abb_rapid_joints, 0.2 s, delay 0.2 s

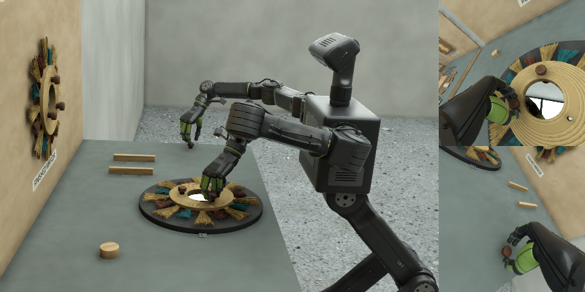R joints 89 75 -98 48 132 -74 -80, 459 -587 883, 0 0 -100, 70 71 0, 34, tips 14 22 124, 24 71 125, 7 71 125, -10 41 66, -21 39 59. L joints 108 13 -110 119 76 -97 144, 400 51 903, 0 0 -100, -77 -64 0, 22, tips 16 -28 125, 24 -66 126, 7 -65 126, -10 -41 66, -22 -39 60. Torso joints 359. Base. Camera 508 1628 1580, -7 -95 -31, -100 6 6
T_ROB_R: MoveAbsJ [88.9,74.6,-97.7,48.1,132.0,-73.9,-79.6], vmax, fine, tool0;
T_ROB_R: g_MoveTo 33.8;
T_ROB_R: Set_thumb [14.3,22.2,124.0];
T_ROB_R: Set_index [23.9,71.1,125.4];
T_ROB_R: Set_middle [6.8,71.0,125.1];
T_ROB_R: Set_ring [-9.8,40.5,65.9];
T_ROB_R: Set_little [-20.9,39.4,59.3];
T_ROB_L: MoveAbsJ [107.7,12.7,-110.2,118.6,75.5,-97.4,144.0], vmax, fine, tool0;
T_ROB_L: g_MoveTo 22.1;
T_ROB_L: Set_thumb [15.7,-28.5,124.8];
T_ROB_L: Set_index [24.3,-65.7,126.0];
T_ROB_L: Set_middle [6.7,-65.5,126.0];
T_ROB_L: Set_ring [-10.0,-40.6,65.6];
T_ROB_L: Set_little [-21.6,-38.6,59.7];
Set_torso [359.4];
Set_base [0.0,0.0,0.0];

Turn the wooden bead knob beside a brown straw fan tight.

T_ROB_R: MoveAbsJ [89.0,74.5,-97.7,48.0,132.0,-74.0,-79.6], vmax, fine, tool0;
T_ROB_R: g_MoveTo 33.6;
T_ROB_R: Set_thumb [14.0,21.6,123.9];
T_ROB_R: Set_little [-21.5,39.5,58.9];
T_ROB_L: MoveAbsJ [110.9,27.3,-115.0,130.4,56.3,-73.0,106.8], vmax, fine, tool0;
T_ROB_L: g_MoveTo 5.0;
T_ROB_L: Set_thumb [16.2,-41.9,119.8];
T_ROB_L: Set_index [22.6,-58.9,122.9];
T_ROB_L: Set_middle [5.5,-59.3,122.5];
T_ROB_L: Set_ring [-10.0,-40.6,61.3];
T_ROB_L: Set_little [-20.3,-39.1,56.2];
Set_torso [358.5];
Set_base [-0.1,0.0,0.0];
